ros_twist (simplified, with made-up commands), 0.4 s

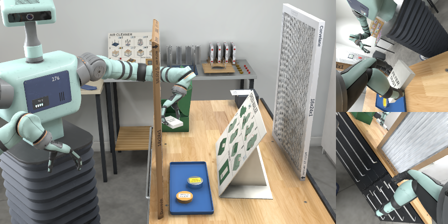R 341 -122 1120, 0 0 -100, 53 85 0, 80, tips 13 -7 104, 18 85 105, 3 86 106. L 301 427 1100, 27 -8 -96, 17 98 -3, 49, tips 13 -7 104, 18 -69 105, 3 -70 105. Base. Camera 1444 -715 1821, -66 65 -39, 71 71 -2

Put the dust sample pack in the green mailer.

right_twist: {linear: {x: -0.001, y: 0.001, z: 0.000}, angular: {x: 0.00, y: 0.00, z: 0.00}}
right_gripper: {position: 0.080}
right_thumb: {thumb_x: 0.000, thumb_y: 0.000, thumb_z: 0.000}
right_index: {index_x: 0.000, index_y: 0.000, index_z: 0.000}
right_middle: {middle_x: 0.000, middle_y: 0.000, middle_z: 0.000}
left_twist: {linear: {x: -0.201, y: 0.081, z: 0.049}, angular: {x: 0.01, y: 0.00, z: 0.69}}
left_gripper: {position: 0.034}
left_thumb: {thumb_x: 0.000, thumb_y: 0.000, thumb_z: 0.000}
left_index: {index_x: 0.000, index_y: 0.000, index_z: 0.000}
left_middle: {middle_x: 0.000, middle_y: 0.000, middle_z: 0.000}
cmd_vel: {linear: {x: 0.000, y: 0.000}, angular: {z: 0.000}}
